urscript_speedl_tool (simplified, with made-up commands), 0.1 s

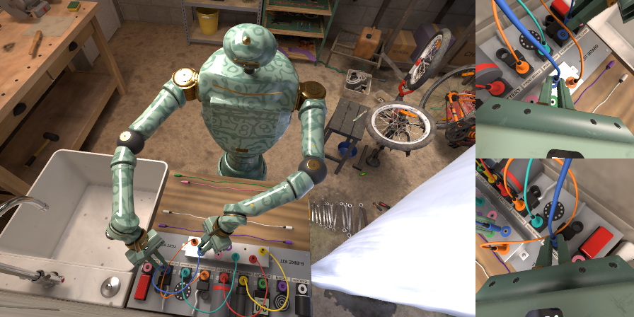R -234 914 161, 45 79 -41, -67 -1 -75, 11. L -99 912 219, -54 79 -29, -47 0 88, 11. Base. Camera 997, 2 83 55, 100 -3 0

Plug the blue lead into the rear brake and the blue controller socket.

right: speedl(in_tool([-0.018, -0.001, 0.023, 0.00, 0.00, 0.00]), a=5)
right: rq_move(254)
left: speedl(in_tool([-0.018, 0.000, 0.022, 0.00, 0.00, 0.00]), a=5)
left: rq_move(254)
set_base([0.000, 0.000, 0.00])
